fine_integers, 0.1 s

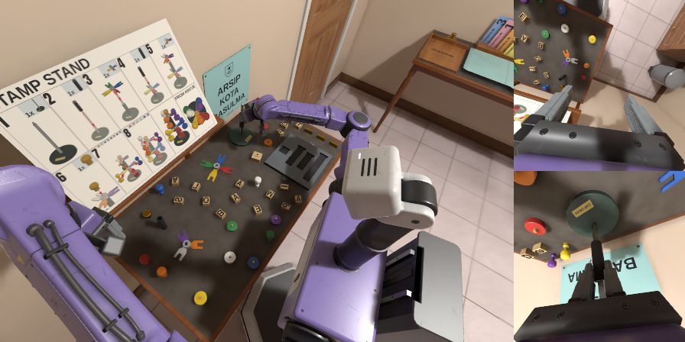R 560 -498 895, 60 -30 -74, 45 90 0, 21. L 492 252 1197, 0 0 -100, 0 100 0, 94. Base. Camera 209 272 1673, 18 -55 -81, -91 -41 8
56008,-49771,89488,5523,23508,-2152,2066,49233,25166,119652,0,-31411,-4,9400,0,0,0

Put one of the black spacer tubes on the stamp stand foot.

55899,-49784,85336,5532,23534,-2135,6,49209,25179,119658,0,-31414,-5,9400,1,0,-1
